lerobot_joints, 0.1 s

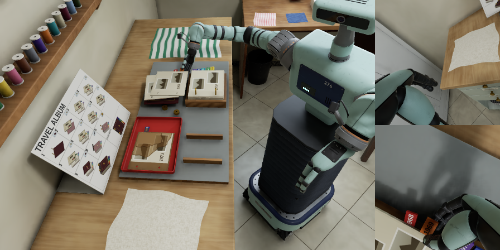R joints -25 61 49 97 -109 95 -77, 350 -580 964, 86 46 -23, -20 -11 -97, 17, tips 13 25 104, 20 54 105, 6 54 105. L joints 104 83 -56 107 123 -109 85, 497 259 1205, 0 0 -100, -100 0 0, 81, tips 13 10 103, 18 -89 104, 3 -90 105. Torso joints 223. Base. Camera 903 391 1798, -32 -58 -75, -82 56 -8
{"right_j1.pos": -24.8, "right_j2.pos": 61.1, "right_j3.pos": 48.8, "right_j4.pos": 96.7, "right_j5.pos": -109.1, "right_j6.pos": 94.5, "right_j7.pos": -77.1, "right_grip.pos": 21, "right_thumb_x.pos": 12.5, "right_thumb_y.pos": 24.6, "right_thumb_z.pos": 104.4, "right_index_x.pos": 19.9, "right_index_y.pos": 54.2, "right_index_z.pos": 105.1, "right_middle_x.pos": 5.6, "right_middle_y.pos": 53.8, "right_middle_z.pos": 105.2, "left_j1.pos": 103.6, "left_j2.pos": 83.1, "left_j3.pos": -56.0, "left_j4.pos": 107.2, "left_j5.pos": 123.1, "left_j6.pos": -108.8, "left_j7.pos": 84.8, "left_grip.pos": 100, "left_thumb_x.pos": 12.7, "left_thumb_y.pos": 10.3, "left_thumb_z.pos": 103.3, "left_index_x.pos": 17.8, "left_index_y.pos": -89.0, "left_index_z.pos": 104.3, "left_middle_x.pos": 3.5, "left_middle_y.pos": -89.5, "left_middle_z.pos": 105.2, "t1.pos": 223.2, "forward.pos": 0.0, "left.pos": 0.0, "turn_left.pos": 0.0}

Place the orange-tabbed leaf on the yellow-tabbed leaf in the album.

{"right_j1.pos": -22.9, "right_j2.pos": 61.8, "right_j3.pos": 47.1, "right_j4.pos": 97.4, "right_j5.pos": -109.7, "right_j6.pos": 93.6, "right_j7.pos": -74.6, "right_grip.pos": 21, "right_thumb_x.pos": 13.0, "right_thumb_y.pos": 24.0, "right_thumb_z.pos": 104.5, "right_index_x.pos": 19.9, "right_index_y.pos": 53.4, "right_index_z.pos": 105.9, "right_middle_x.pos": 5.1, "right_middle_y.pos": 54.6, "right_middle_z.pos": 105.1, "left_j1.pos": 103.6, "left_j2.pos": 83.2, "left_j3.pos": -56.0, "left_j4.pos": 107.3, "left_j5.pos": 123.1, "left_j6.pos": -108.8, "left_j7.pos": 84.8, "left_grip.pos": 100, "left_thumb_x.pos": 12.7, "left_thumb_y.pos": 10.3, "left_thumb_z.pos": 103.3, "left_index_x.pos": 17.8, "left_index_y.pos": -89.0, "left_index_z.pos": 104.3, "left_middle_x.pos": 3.5, "left_middle_y.pos": -89.5, "left_middle_z.pos": 105.2, "t1.pos": 223.2, "forward.pos": 0.0, "left.pos": 0.0, "turn_left.pos": 0.0}
